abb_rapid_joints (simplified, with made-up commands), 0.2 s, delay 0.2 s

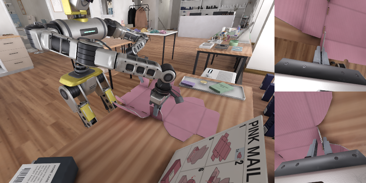R joints 83 2 -108 35 -74 80 -143, 559 -73 828, -14 2 -99, -9 -100 0, 20. L joints 50 59 -84 138 -150 80 -103, 339 183 830, 43 -4 -90, -9 -100 0, 2. Torso joints 404. Base. Camera 726 -516 1231, -45 72 -52, 86 51 -3
T_ROB_R: MoveAbsJ [82.7,1.5,-108.3,35.1,-73.6,79.6,-143.0], v10, fine, tool0;
T_ROB_R: g_MoveTo 20.1;
T_ROB_L: MoveAbsJ [49.5,59.4,-83.9,138.2,-149.9,79.7,-102.8], v10, fine, tool0;
T_ROB_L: g_MoveTo 1.9;
Set_torso [403.8];
Set_base [0.0,0.0,0.0];

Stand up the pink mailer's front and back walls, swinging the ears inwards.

T_ROB_R: g_MoveTo 15.6;
T_ROB_L: MoveAbsJ [49.6,59.2,-83.9,138.2,-149.9,79.8,-102.7], v10, fine, tool0;
T_ROB_L: g_MoveTo 4.9;
Set_base [-0.1,0.0,0.0];
